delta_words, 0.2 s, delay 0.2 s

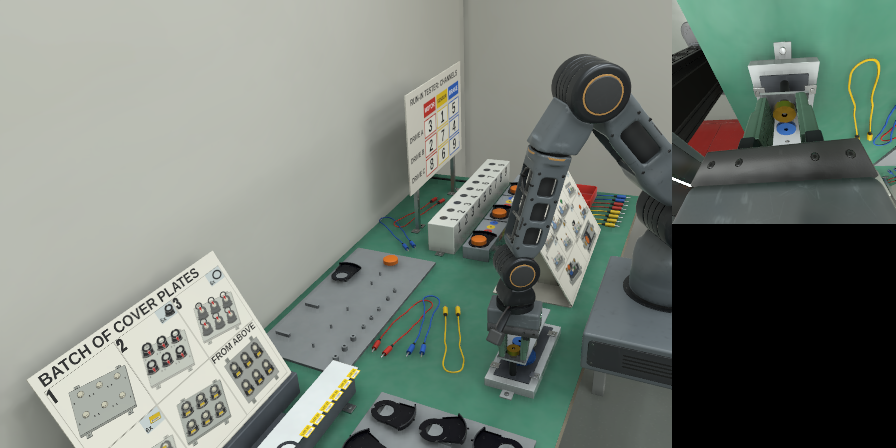R 272 788 977, 0 100 0, -92 0 40, 30. Base. Camera 878, -5 44 90, 99 11 0

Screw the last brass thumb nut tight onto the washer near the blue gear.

R right 1 away 1 ccw 50 B500500500
